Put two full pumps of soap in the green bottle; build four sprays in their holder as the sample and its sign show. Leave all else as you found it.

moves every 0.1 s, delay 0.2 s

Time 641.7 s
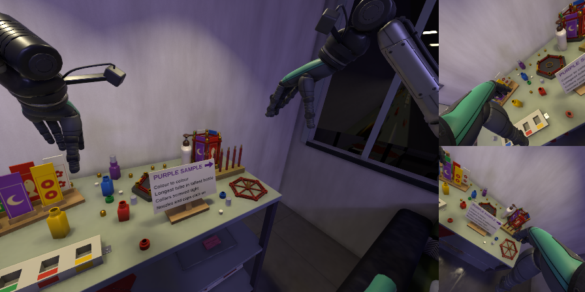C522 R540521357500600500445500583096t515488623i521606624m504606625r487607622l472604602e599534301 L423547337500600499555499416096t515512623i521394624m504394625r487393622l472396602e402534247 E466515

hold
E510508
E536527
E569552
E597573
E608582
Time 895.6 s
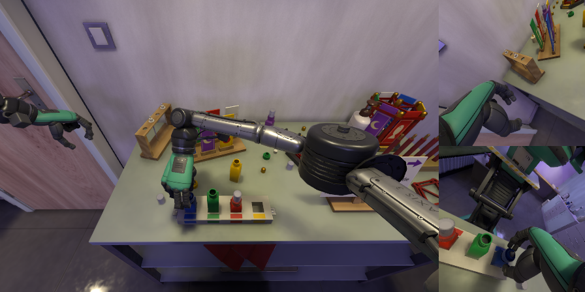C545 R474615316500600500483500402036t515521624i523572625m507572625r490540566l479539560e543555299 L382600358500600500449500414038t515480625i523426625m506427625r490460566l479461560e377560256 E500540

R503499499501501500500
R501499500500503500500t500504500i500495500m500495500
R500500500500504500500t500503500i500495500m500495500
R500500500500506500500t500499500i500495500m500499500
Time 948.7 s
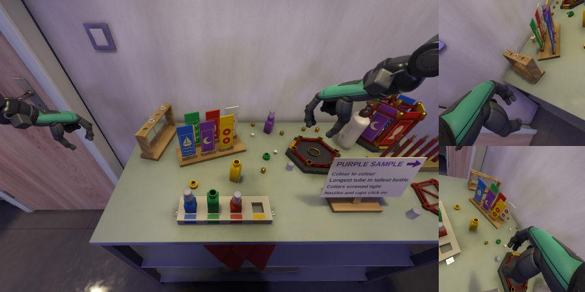C545 R565569340502600498449503586038t515520624i523573625m506573625r490540566l479539560e621535250 L382600358500600500449500414038t515480625i523426625m506427625r490460566l479461560e377561256 E500540

R549483513
R549483513501500500500
R548484512501500500500
R548484512e498495508
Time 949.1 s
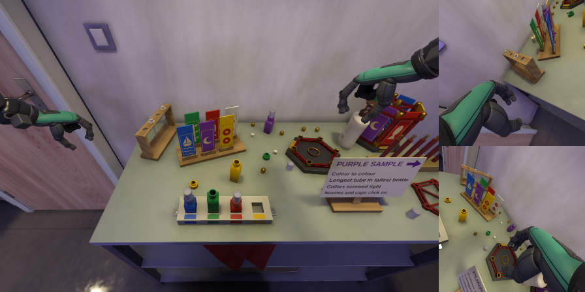C545 R587562345501600498449502586038t515520624i523573625m506573625r490540566l479539560e621535249 L382600358500600500449500414038t515480625i523426625m506427625r490460566l479461560e377561256 E500540

R548483512500501500500
R548483512
R547484512501501500500
R545485511
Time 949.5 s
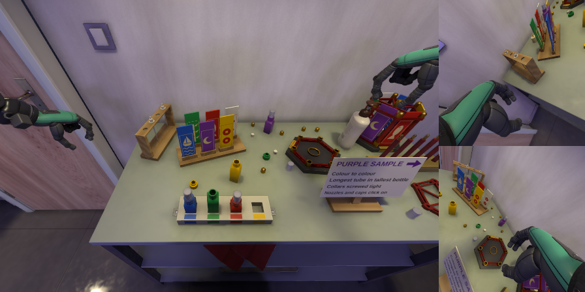C545 R607554350500600499450501587038t515520624i523573625m506573625r490540566l479539560e620533254 L382600358500600500449500414038t515480625i523426625m506427625r490460566l479461560e377561256 E500540

R537488509
R526491507
R514495504
hold
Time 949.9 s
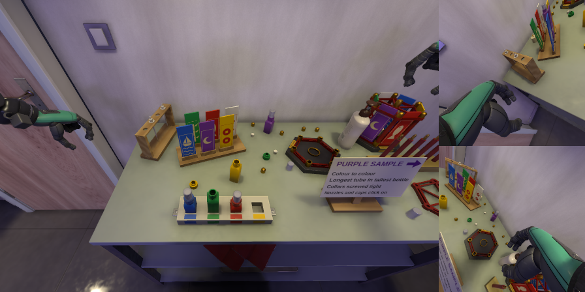C545 R625548355500600500450500587038t515520624i523573625m506573625r490540566l479539560e615530263 L382600358500600500449500414038t515480625i523426625m506427625r490460566l479461560e377561256 E500540

hold
hold
R500501500 L500500500
R500505500e500507501 L500505500e501507501
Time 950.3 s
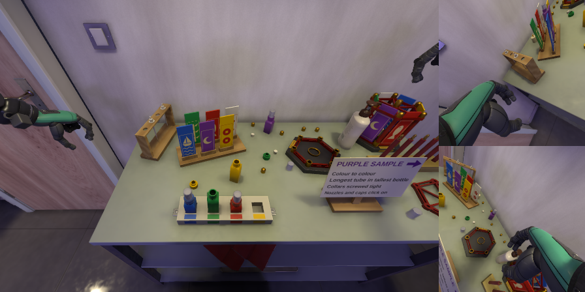C545 R627547356501600500450500587038t515520624i523573625m506573625r490540566l479539560e615529264 L382600358500600500449500414038t515480625i523426625m506427625r490460566l479461560e377561256 E500540

R500512500e500518504 L500512500e502517501
R500520501499500501500e500528505 L500520500e502525502
R500526502e500533506 L500525501499500500500e501528502
R500528501e501536504 L500528500e500529502
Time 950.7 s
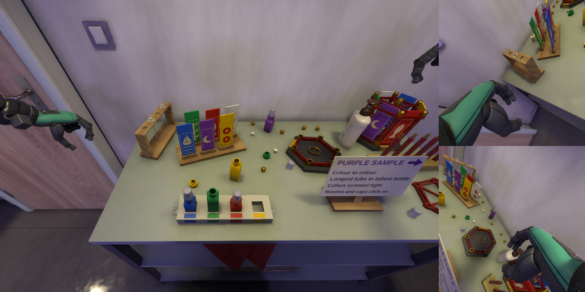C545 R627548355501600500451500587038t515520624i523573625m506573625r490540566l479539560e615533264 L382601357500600500449500414038t515480625i523426625m506427625r490460566l479461560e378564256 E500540

R500524500e501533504 L500524500e499527501
R500521499e501530504 L500521500e499525500
R499520499e501528504 L500520499e499524500
R500518500e501526504 L500518499e498522500
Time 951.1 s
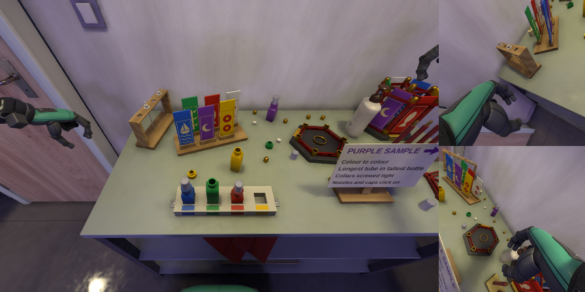C548 R627549351500600499451501587038t515520624i523573625m506573625r490540566l479539560e616537262 L382601353500600499449500414038t515480625i523426625m506427625r490460566l479461560e378565252 E500540

R500518500e501526504 L500518500e498522501
R500519500e501527504 L500519500e498523501
R500519499e501528505 L500519500e498524501
R500518499e501529506 L500517500e498524501
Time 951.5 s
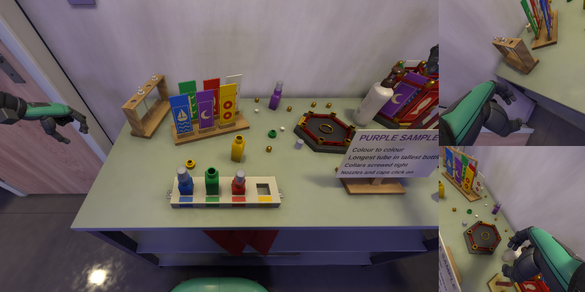C550 R627547347500600500451501587038t515520624i523573625m506573625r490540566l479539560e616538259 L382600349500600499449500414038t515480625i523426625m506427625r490460566l479461560e377565248 E500540

R499514499e500528508 L500513500e498523501
Re498521509 L500506500501500500500e498517501
R500500498 L500500500e499508500
Le500501500
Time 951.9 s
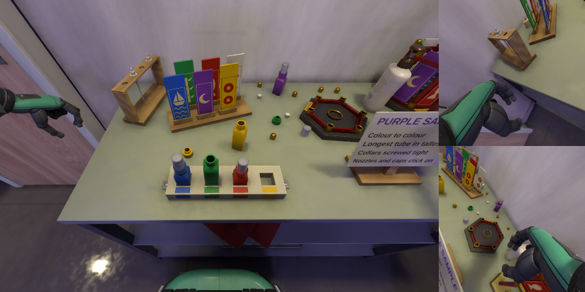C552 R627543342500600500451501587038t515520624i523573625m506573625r490540566l479539560e616539257 L382596344500600500449500414038t515480625i523426625m506427625r490460566l479461560e376563244 E500540

L500499498
R500501500500500500500
hold
L506499499
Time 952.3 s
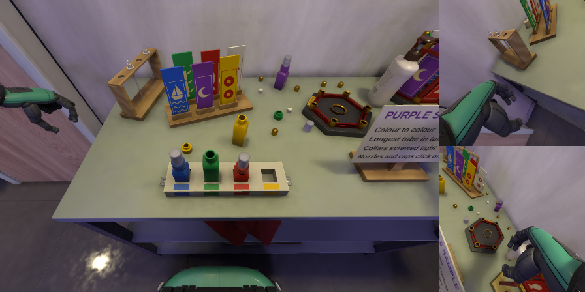C553 R627541341500600500451500587038t515520624i523573625m506573625r490540566l479539560e616538257 L382594344500600501449501414038t515480625i523426625m506427625r490460566l479461560e376562243 E500540

L518494494500502500500
L530488489500503500500
L540483486500503500500
L545482484500504500500
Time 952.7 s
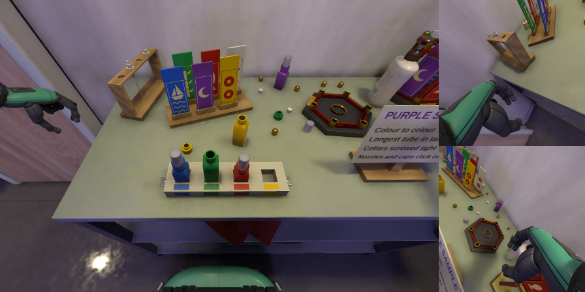C553 R627541341500600500451500587038t515520624i523573625m506573625r490540566l479539560e616538257 L387592342500600501447501415038t515480625i523426625m506427625r490460566l479461560e375561241 E500540

R500501500 L547482484499504500500
L548484486499504499500
L549484488500504499500
L550485489500504499500
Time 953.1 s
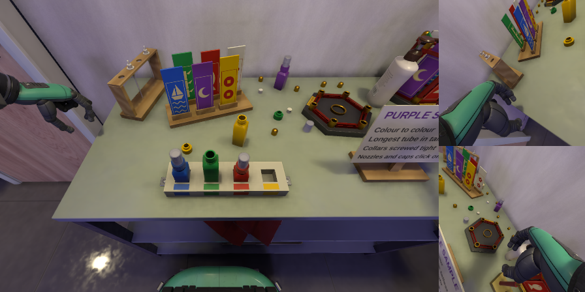C553 R627542341500600500451500587038t515520624i523573625m506573625r490540566l479539560e616538257 L404585336499600500444500417038t515480625i523426625m506427625r490460566l479461560e374560239 E500540

L550486491500504499500
L551487493500504500500
L551488494499504500500
L552489496499504499500
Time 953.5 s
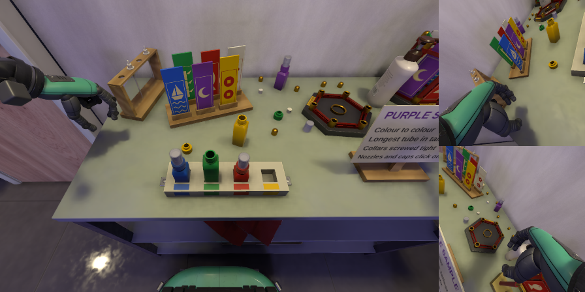C553 R627542341500600500451500587038t515520624i523573625m506573625r490540566l479539560e616538257 L428578331500600500438500421038t515480625i523426625m506427625r490460566l479461560e377562245 E500540

L552490497500504499500
L552490497500504500500
L552490497500503500500
L552491498500503499500
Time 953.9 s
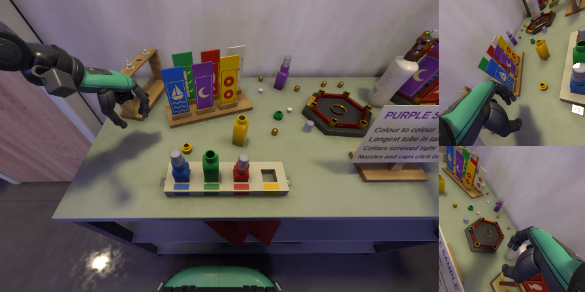C553 R627542341500600500451500587038t515520624i523573625m506573625r490540566l479539560e616538257 L450573329500600500434500425038t515480625i523426625m506427625r490460566l479461560e385566259 E500540

L552493500500504499500
L552494502500504499500
L552496504500504500500
L552498507501504500500
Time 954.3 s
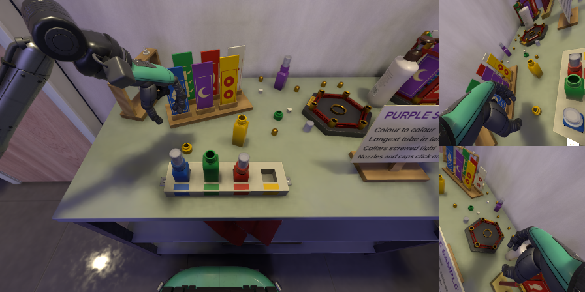C553 R627542341500600500451500587038t515520624i523573625m506573625r490540566l479539560e616538257 L472570328500600499430499429038t515480625i523426625m506427625r490460566l479461560e399567274 E500540

L552499509501504500500
L552500510500504499500
L550500510500504499500
L542504508
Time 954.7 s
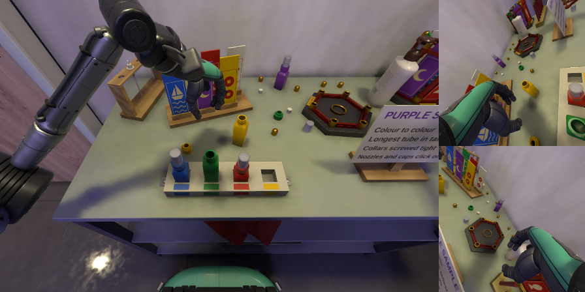C553 R627542341500600500451500587038t515520624i523573625m506573625r490540566l479539560e616538257 L492569331499600500426499432038t515480625i523426625m506427625r490460566l479461560e412567283 E500540

L527511506501502499500
L513513503
hold
L500502500
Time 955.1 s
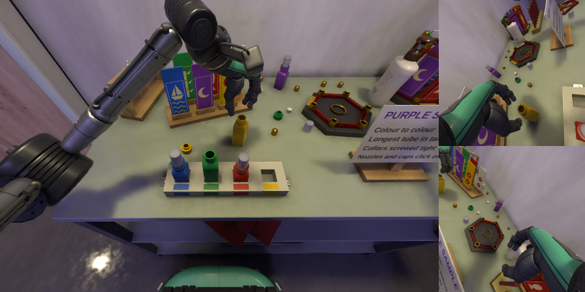C553 R627542341500600500451500587038t515520624i523573625m506573625r490540566l479539560e616538257 L510572334499600499423499436038t515480625i523426625m506427625r490460566l479461560e425566288 E500540

hold
hold
L500508500t500498500i500501500
L500515499t500494499i500503500m500502500r500500499l500500499
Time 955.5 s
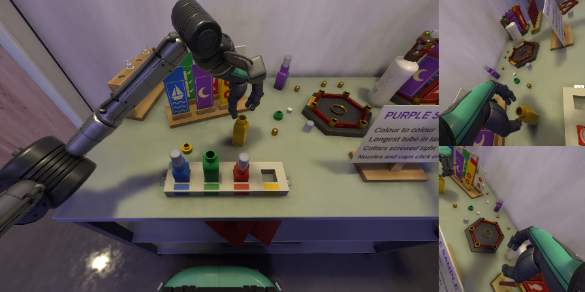C553 R627542341500600500451500587038t515520624i523573625m506573625r490540566l479539560e616538257 L511573334500600500423500436038t515480625i523426625m506427625r490460566l479461560e425566288 E500540

L500517499t500498500i500502500r500500501l500501500
L500514500t500497500r500501500
L500509500t500501500i500501500r500500501
Lt500501500
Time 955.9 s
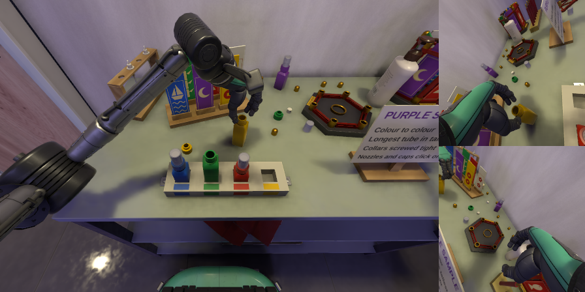C553 R627542341500600500451500587038t515520624i523573625m506573625r490540566l479539560e616538257 L511579334500600500423500436033t515476624i523429625m506429625r490460566l479461559e424569286 E500540

hold
Ll500499500
Lt500498500i500503500m500502500
Lt500496500i500505500m500504500
L500499499t500495500m500504500
Lt500496500i500505500m500504500
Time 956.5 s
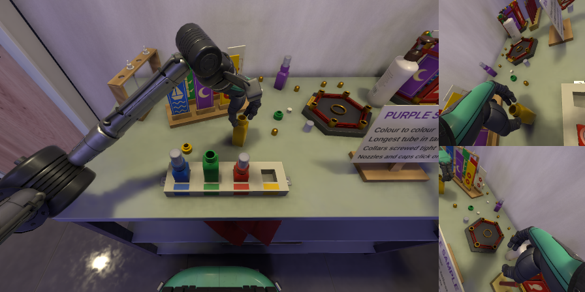C553 R627542341500600500451500587038t515520624i523573625m506573625r490540566l479539560e616538257 L511581334500600500423500436031t515476624i523431625m506430625r490460566l478461560e424570286 E500540

Lt500496500i500505500m500504500
L500499500t500496500i500505500m500504500
Lt500496500i500505500m500504500
Lt500501500i500501500m500504500
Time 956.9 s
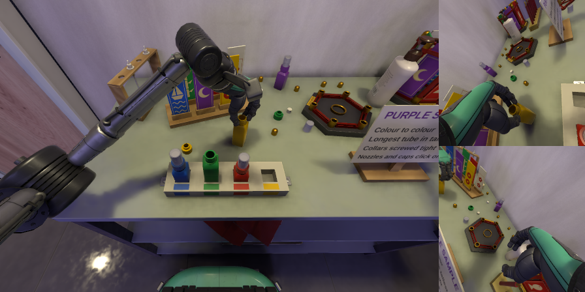C553 R627542341500600500451500587038t515520624i523573625m506573625r490540566l479539560e616538257 L511580334500600500423500436020t515471624i523437626m506435625r490460567l478461560e424570286 E500540

Lm500505500
Lt500495499i500504499m500501500r500500499
Lt501487497i499507498m500502499r500500497l501500498
hold
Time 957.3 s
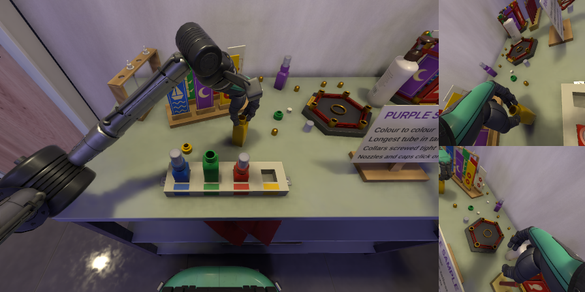C553 R627542341500600500451500587038t515520624i523573625m506573625r490540566l479539560e616538257 L511580334500600500423500436019t515473625i524438626m506439625r490460566l478461560e424570286 E500540

Lt502487497m500504498r500500497l501500497
Li499507498r500500497
Lm500505498r500500497l501500498
Lt502487497r500500497l501500498
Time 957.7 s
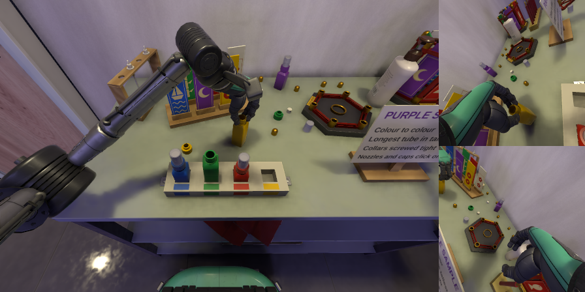C553 R627542341500600500451500587038t515520624i523573625m506573625r490540566l479539560e616538257 L511580334500600500423500436016t514469624i524439626m506438625r490460563l479461557e424570286 E500540

Lt502487496r500500497l500500498
hold
Lr500499497l500500498
L500498500
L500489499r500499498l500499498
L501477497500499500500
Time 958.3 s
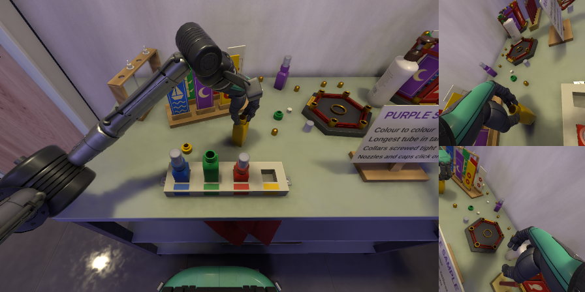C553 R627542341500600500451500587038t515520624i523573625m506573625r490540566l479539560e616538257 L511580334500600500423500436015t515469624i524439626m507438625r490460558l479460554e424569286 E500540

L506470487500495500500
L511468477500492500500i498508497r499499499l500499499
L515471468500490500500
L518475463500489501500t503486496i498509497m499506497r500499499l500499499e512479512
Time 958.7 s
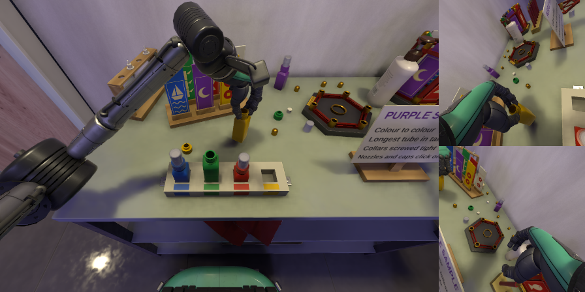C553 R627542341500600500451500587038t515520624i523573625m506573625r490540566l479539560e616538257 L513571330500600500426500432015t515469624i524439626m507438625r490459557l478459552e428566289 E500540

L520482460500489501500t503484495m499507497r500498499e507468515
L520489458500489500500t503483495i499510497e506464514
L519501459499489500500e507467511
L518510463499490500500e508470509
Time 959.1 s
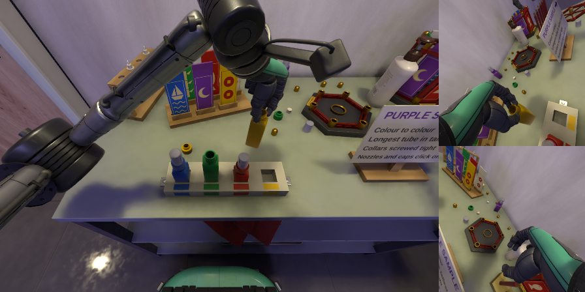C553 R627542341500600500451500587038t515520624i523573625m506573625r490540566l479539560e616538257 L520561315500600501438500421015t515469624i524439626m506439625r490457556l478458551e432554294 E500540

L512517475499493500500e504479506
L506518488e498488503
L501511497e496495501
Le498498500
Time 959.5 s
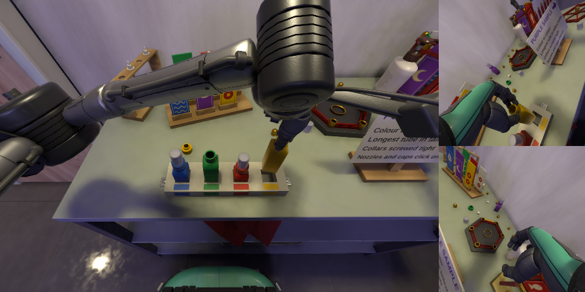C553 R627542341500600500451500587038t515520624i523573625m506573625r490540566l479539560e616538257 L526566302499600500448500414014t515469624i525440626m506439625r490457556l478458551e434545297 E500540

L500500499
hold
L500500500500499500500
L500501501500496500500e502496501
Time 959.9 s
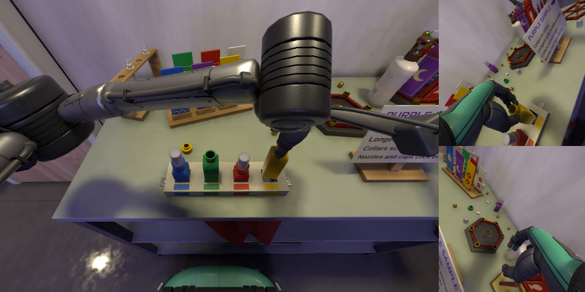C553 R627542341500600500451500587038t515520624i523573625m506573625r490540566l479539560e616538257 L527568301499600500448500414014t515469624i525440626m506439625r490457556l478458551e433544297 E500540

L501502500500493500500e504491502
L502503500500490500500e506487502
L502503500500489500500e507484502
L501502500500490500500e506485502
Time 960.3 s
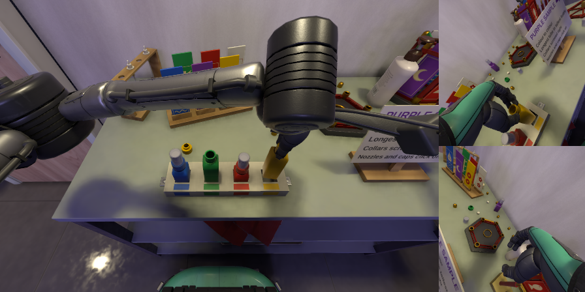C553 R627542341500600500451500587038t515520624i523573625m506573625r490540566l479539560e616538257 L527569301499600500455500411014t515469624i525440626m506439625r490457556l478458551e435541297 E500540

L501502500500493500500e504489502
hold
L500500500500499500500
hold
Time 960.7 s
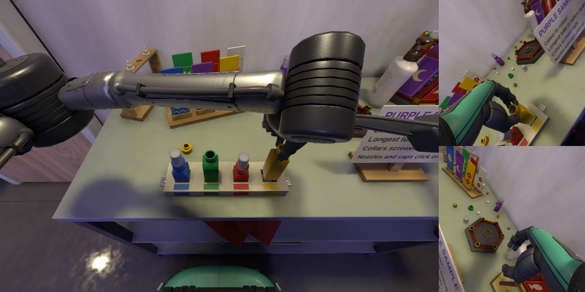C553 R627542341500600500451500587038t515520624i523573625m506573625r490540566l479539560e616538257 L527570301500600500467500406014t515469624i525440626m506439625r490457556l478458551e437536298 E500540

Lt503484495i497511496
hold
L499502500
L499504500500501500500
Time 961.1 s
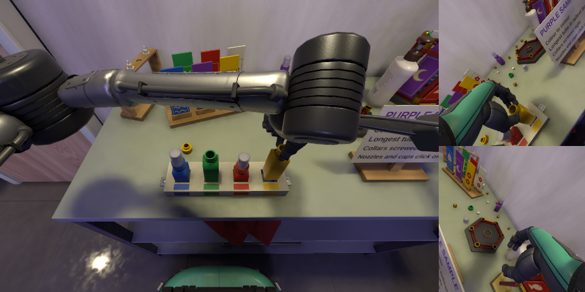C553 R627542341500600500451500587038t515520624i523573625m506573625r490540566l479539560e616538257 L527570301500600500467500406015t515469624i524440626m506439625r490457556l478458551e437536298 E500540

L499504500
L499503500
L500503500
L500503499
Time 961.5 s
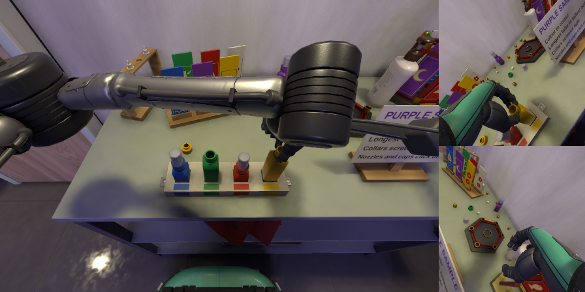C553 R627542341500600500451500587038t515520624i523573625m506573625r490540566l479539560e616538257 L527572301500600500466500406015t515469624i524440626m506439625r490457556l478458551e436537298 E500540

L500503499
L500504500
L500505500
L500506500
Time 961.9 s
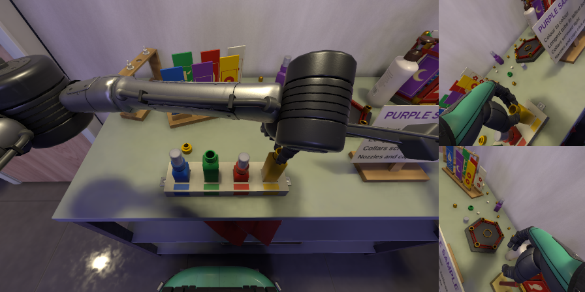C553 R627542341500600500451500587038t515520624i523573625m506573625r490540566l479539560e616538257 L527573301500600500466500406015t515469624i524440626m506439625r490457556l478458551e436538298 E500540

L500506500
L500506500
L500505500
L500505499
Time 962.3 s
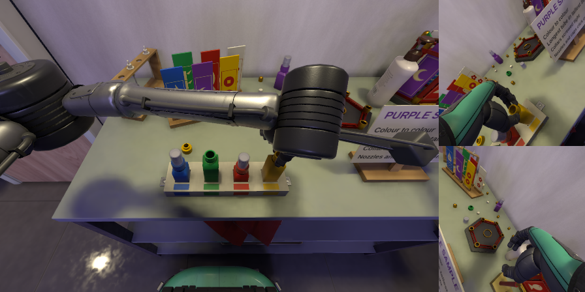C553 R627542341500600500451500587038t515520624i523573625m506573625r490540566l479539560e616538257 L527576301500600500466500406015t515469624i524440626m506439625r490457556l478458551e436539298 E500540

L499505499
L499506500
L500506500
hold
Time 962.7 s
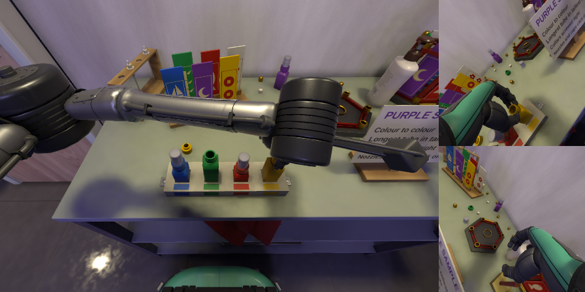C553 R627542341500600500451500587038t515520624i523573625m506573625r490540566l479539560e616538257 L527579301500600500466500406015t515469624i524440626m506439625r490457556l478458551e436541297 E500540

L500499500
L500499500
L500500500
hold
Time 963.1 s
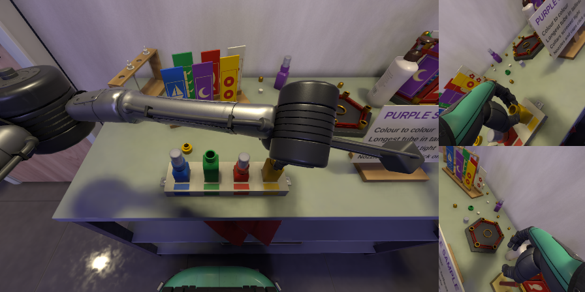C553 R627542341500600500451500587038t515520624i523573625m506573625r490540566l479539560e616538257 L527579301500600500466500406015t515469624i524440625m506439625r490457556l478458551e436541297 E500540

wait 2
Lt501490497i499506498m500503499
L500499500t500498500i500501500m500501500
Lt500501500i500499500m500499500
L500498500t500501500i500499500m500498500
Lt500501500i500498500m500498500
L500498499t500502500i500497500m500497500
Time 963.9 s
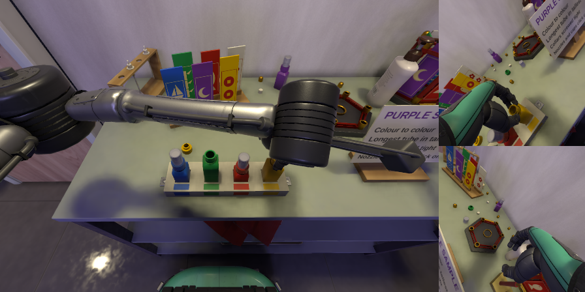C553 R627542341500600500451500587038t515520624i523573625m506573625r490540566l479539560e616538257 L527579301500600500466500406018t515471625i524438626m506438625r490457556l478458551e436541297 E500540

L500498499t501507500i500491500m500493500r500502502l500501502
L500496500t500506500i500493500r500501504l501502503
L498486502t500504500r500502507l501502505
L494475506500499499500l501501503
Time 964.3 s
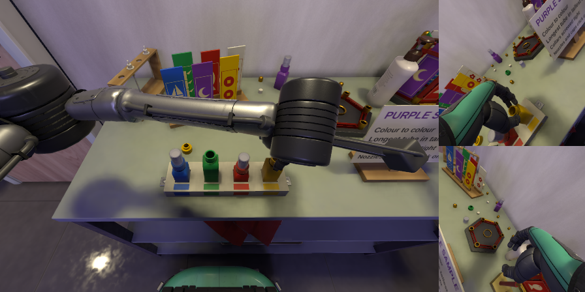C553 R627542341500600500451500587038t515520624i523573625m506573625r490540566l479539560e616538257 L527578301500600500466500406027t515475625i524433626m506432625r490458557l478459552e436540298 E500540

L484471517501496499500r500500504
L473472528501494498500r500500502l500500502
L468472534501493498500r500500502
L467472536501492498500r500500502e471488495
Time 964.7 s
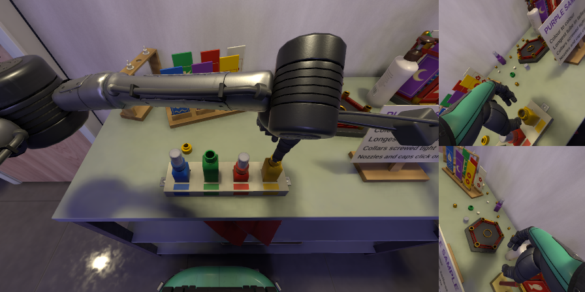C553 R627542341500600500451500587038t515520624i523573625m506573625r490540566l479539560e616538257 L524569305500600500469501405032t515477625i524430626m506430625r490459563l479460556e433537298 E500540

L467473536501492498500r500500502l500500502
L466475536501493498500r500501501
L465478537502493498500r500501501
L465480538502492498500l501500501
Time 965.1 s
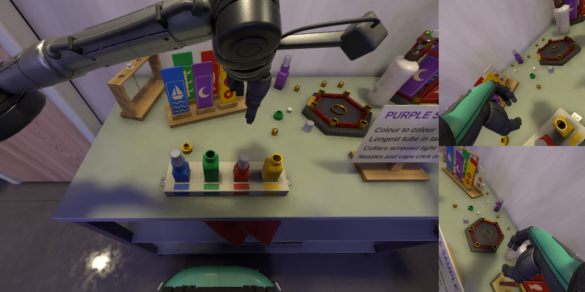C553 R627542341500600500451500587038t515520624i523573625m506573625r490540566l479539560e616538257 L509556322504600502481503402033t515477625i524430626m506430625r490459565l478461558e418532295 E500540

L464483538502492498500
L464486538502492498500
L463489539502493498500e484496492
L463491540502493499500e487495493
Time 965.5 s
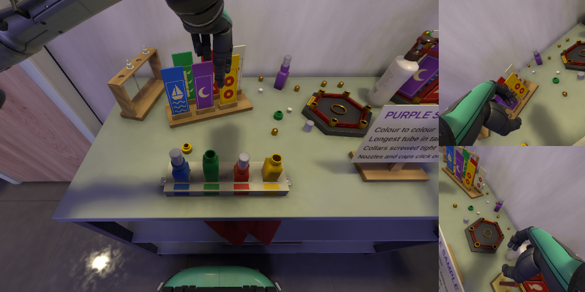C553 R627542341500600500451500587038t515520624i523573625m506573625r490540566l479539560e616538257 L494548339507600505492505400033t515477625i524430626m506430625r490460566l479461559e409531291 E500540

L463492540502492499500e489497494
L463493540502492498500e491499495
L463494540502493498500e493499496
L463495540502493498500
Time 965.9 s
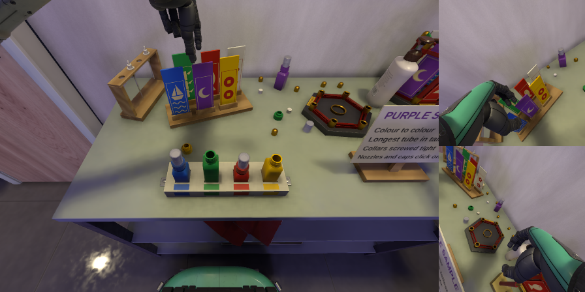C553 R627542341500600500451500587038t515520624i523573625m506573625r490540566l479539560e616538257 L478545356508599508503507400033t515477625i524430626m506430625r490460566l479461559e404530289 E500540

L463498540502492499500
L463501540503492499500
L464505539503492498500
L463509539503492498500
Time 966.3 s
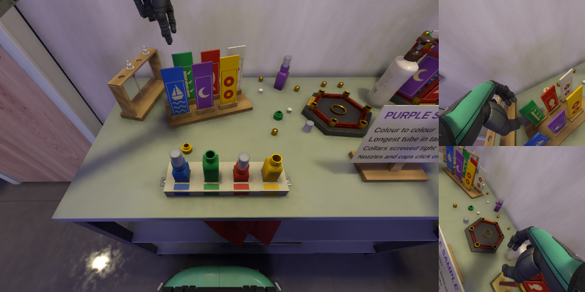C553 R627542341500600500451500587038t515520624i523573625m506573625r490540566l479539560e616538257 L462543374510599510514509401033t515477625i524430626m506430625r490460566l479461559e404530289 E500540

L464513539503493499500
L465515539503493499500
L467517538502493499500
L469517535502493499500
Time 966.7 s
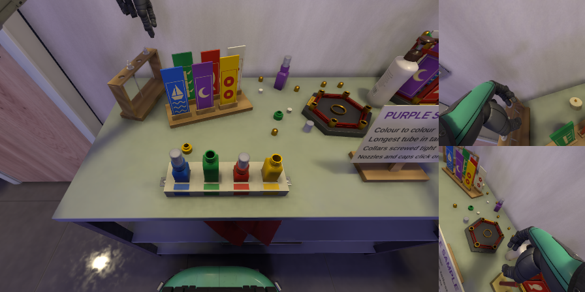C553 R627542341500600500451500587038t515520624i523573625m506573625r490540566l479539560e616538257 L447548391511598515525512404033t515477625i524430626m506430625r490460566l479461559e407531290 E500540

L478518525502495499500e512500505
L488519514502497500500
L496512506
L500505501
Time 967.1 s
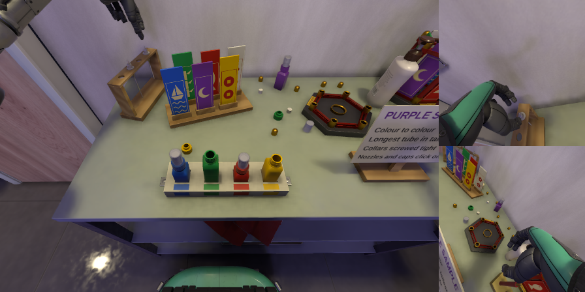C553 R627542341500600500451500587038t515520624i523573625m506573625r490540566l479539560e616538257 L435555404512598518533513406033t515477625i524430626m506430625r490460566l479461559e413532293 E500540

hold
hold
L500499500
hold
